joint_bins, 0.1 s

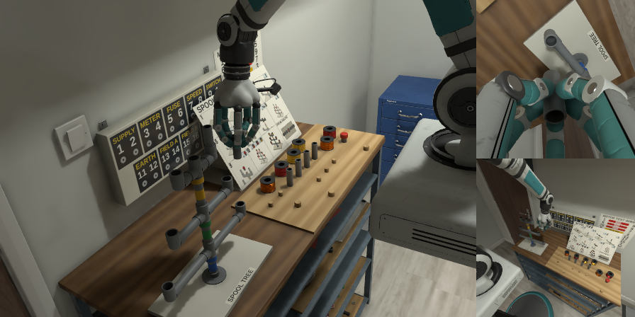R joints 2 19 113 15 49 -103, 539 31 297, 0 19 -98, -2 98 19, 14, tips 0 -16 146, 13 -4 147, 8 11 146, -10 12 146, -16 -5 146. Torso joints 861. Base. Camera 12 757 767, 51 -70 -50, -84 -54 -10

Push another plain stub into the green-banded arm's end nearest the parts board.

121 128 127 128 129 135 0 128 128 128 128 128 128 128 128 128 128 128 128 128 128 128 128 128 128 128
